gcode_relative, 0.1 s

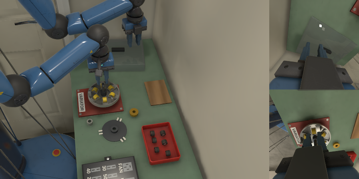R 388 174 89, 1 0 -100, 93 37 1, 22. L 479 399 110, 0 0 -100, -86 -50 0, 28. Base. Camera 603 -538 908, -7 64 -76, 99 16 3

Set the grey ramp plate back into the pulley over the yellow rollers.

T1 G91 G1 X7.4 Y-14.4 Z0.1 A0.0 B0.2 C6.9 S39.7
